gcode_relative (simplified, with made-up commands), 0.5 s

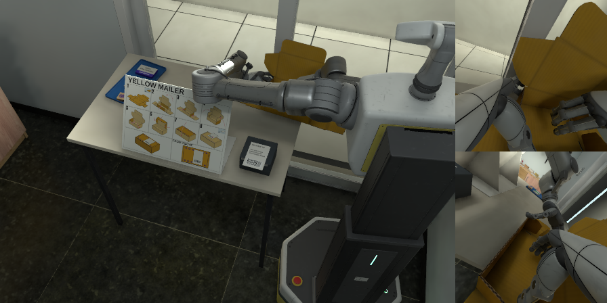R 471 262 838, 0 -1 -100, 29 96 -1, 88, tips 10 -1 134, 25 103 136, 7 103 135, -11 104 132. L 520 377 843, -28 -81 -52, -95 17 26, 104, tips 6 40 114, 25 -143 112, 7 -122 136, -12 -143 108. Base. Camera -787 406 2090, 61 8 -79, 12 -99 -1

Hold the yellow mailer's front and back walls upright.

T1 G91 G1 X-10.9 Y-16.4 Z51.5 A0.0 B0.0 C0.0 S103.7
T1 M100 (thumb) -1.6 -18.0 -7.8
T1 M100 (index) -0.7 17.9 -7.1
T1 M100 (middle) 0.1 16.7 -6.8
T1 M100 (ring) -0.1 16.4 -7.1
T2 M100 (middle) 0.0 3.5 1.3
